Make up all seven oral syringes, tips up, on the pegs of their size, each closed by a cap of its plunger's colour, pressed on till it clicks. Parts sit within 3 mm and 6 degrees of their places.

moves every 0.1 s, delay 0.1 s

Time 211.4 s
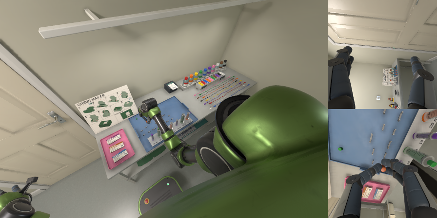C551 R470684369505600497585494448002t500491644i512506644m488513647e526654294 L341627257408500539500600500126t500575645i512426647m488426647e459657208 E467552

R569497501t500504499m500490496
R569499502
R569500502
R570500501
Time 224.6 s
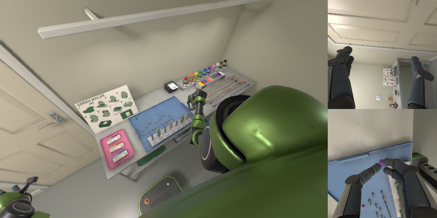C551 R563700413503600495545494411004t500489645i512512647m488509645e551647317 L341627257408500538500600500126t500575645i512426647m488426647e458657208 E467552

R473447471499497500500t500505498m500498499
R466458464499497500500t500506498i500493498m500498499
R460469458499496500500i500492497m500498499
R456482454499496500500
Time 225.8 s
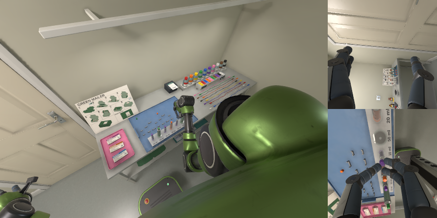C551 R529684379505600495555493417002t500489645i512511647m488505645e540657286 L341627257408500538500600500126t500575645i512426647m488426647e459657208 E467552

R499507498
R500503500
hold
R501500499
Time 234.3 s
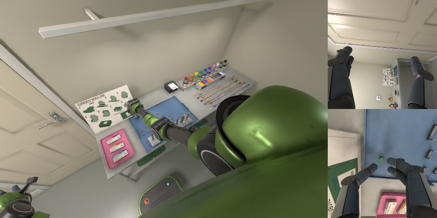C551 R435711395505600496575493434021t500480646i512519647m488519646e499632322 L341627257408500538500600500126t500575645i512426647m488426647e459657208 E467552

R501504500
R501508500
R501511500
R501513500
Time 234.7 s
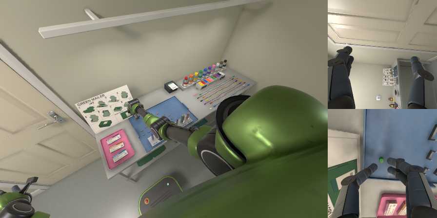C551 R435713395506600496575493434021t500480646i512519647m488519646e499632323 L341627257408500538500600500126t500575645i512426647m488426647e459657208 E467552

R501512500
R500509500
R501506499
hold
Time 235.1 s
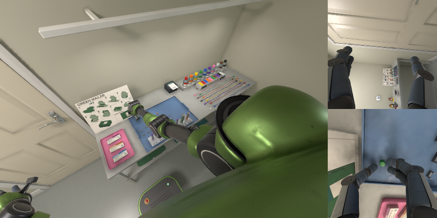C551 R435717396506600496575493434021t500480646i512519647m488519646e497629324 L341627257408500538500600500126t500575645i512426647m488426647e459657208 E467552

hold
hold
Rt500504500i500496500m500496500
Rt500505500i500495500
Rt500505500i500495500m500496500
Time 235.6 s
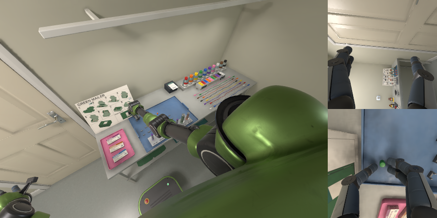C551 R435718396505600496575493434018t500482646i512517647m488517646e497629325 L341627257408500538500600500126t500575645i512426647m488426647e459657208 E467552

Rt500505500i500495500m500496500
R501499499t500505500i500495500m500496500
Rt500501500i500499500m500498500
Rt500503498i500497499m500498499
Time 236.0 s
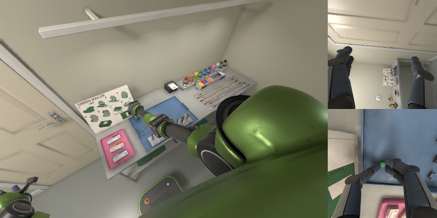C551 R435718396506600496575493434008t500487646i512512647m488513646e497629325 L341627257408500538500600500126t500575645i512426647m488426647e459657208 E467552

Rt500506497i500495498m500496499
Rt500508496i500493497m500495498
R501494499
R501488499t500505498i500492497
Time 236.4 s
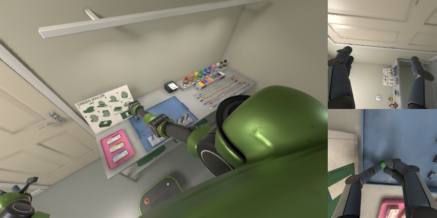C551 R435718396506600496575493434003t500490644i512512647m488509645e497629325 L341627257408500538500600500126t500575645i512426647m488426647e459657208 E467552

R502476499
R505464498t500504499
R511452498
R519444497
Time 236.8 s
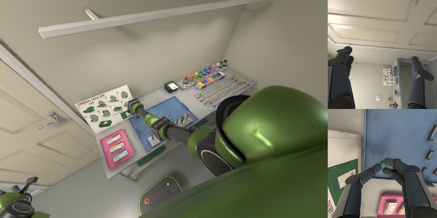C551 R435710396505600496575493434003t500490644i512512647m488507644e499632322 L341627257408500538500600500126t500575645i512426647m488426647e459657208 E467552

R529442497
R538445496
R548452495
R554459494
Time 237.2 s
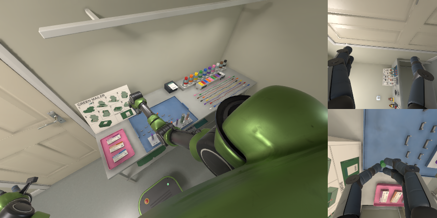C551 R445691395505600496575494434003t500490644i512512647m488507644e506639317 L341627257408500538500600500126t500575645i512426647m488426647e459657208 E467552

R561468493
R564475493
R566482493
R568487494
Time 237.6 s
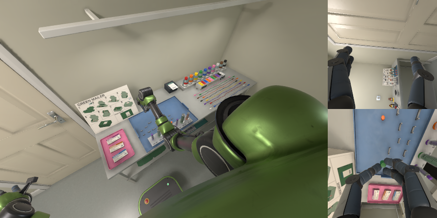C551 R464681393505600496575494434003t500490644i512512647m488507644e516646312 L341627257408500539500600500126t500575645i512426647m488426647e459657208 E467552

R568492493
R569495493
R568497493
R568499493
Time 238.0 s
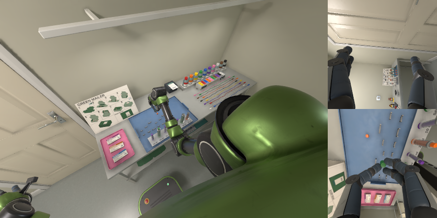C551 R486678391505600496575494434003t500490644i512512647m488507644e526650307 L341627257408500539500600500126t500575645i512426647m488426647e459657208 E467552

R568499492
R569500492
R568500492i500491496m500499500
R568500492499500500500
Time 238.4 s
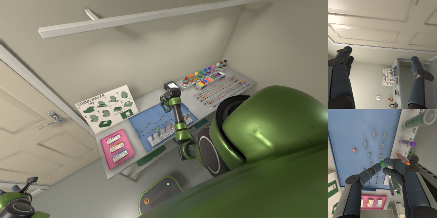C551 R508678389505600496575494434003t500490644i512512646m488507644e534653302 L341627257408500539500600500126t500575645i512426647m488426647e459657208 E467552

R568499493
R567499493
R561500494
R551501494
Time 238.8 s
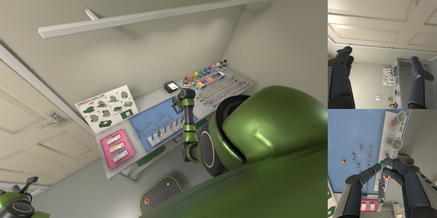C551 R531678387504600495575494434002t500490644i512511646m488506644e540654298 L341627257408500539500600500126t500575645i512426647m488426647e459657208 E467552

R533502496
R517504497
R506504498
R501503499
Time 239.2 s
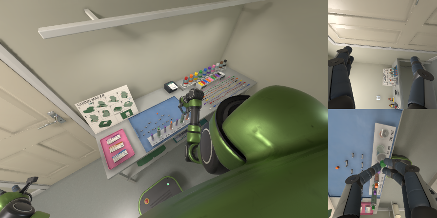C551 R541679386505600495575493434002t500490644i512511646m488506644e543655297 L341627257408500538500600500126t500575645i512426647m488426647e458657208 E467552

R500502499
hold
hold
hold
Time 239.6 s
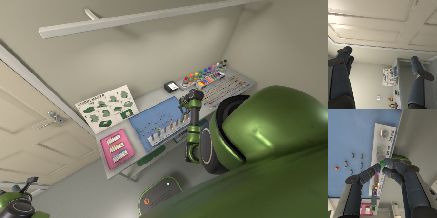C551 R542680386505600495575493434002t500490644i512511646m488506644e543655297 L341627257408500538500600500126t500575645i512426647m488426647e458657208 E467552

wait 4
R500501499501500497500
R499502500501500495500
R499503500
R500504500
